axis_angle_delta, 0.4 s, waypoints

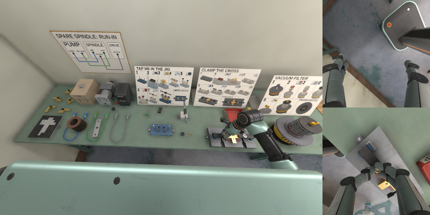R 356 -391 939, -1 0 -100, 81 -59 -1, 1, tips 0 -10 146, 12 5 145, -12 11 146. L 108 331 832, 0 0 -100, -64 -77 0, 126, tips 0 75 145, 12 -74 147, -12 -74 147. Base. Camera 119 3 1609, 54 2 -84, 3 -100 0

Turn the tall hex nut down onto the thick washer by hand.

right position: 0.2 -0.2 0.0; rotation: 0.01 -0.01 -1.00 17.2; gripper: 0.0; thumb: 0.0 1.1 -0.5; index: 0.0 -0.2 -0.1; middle: 0.0 -0.8 -0.3
left position: 0.0 0.0 0.0; rotation: 0.60 0.80 -0.05 0.1
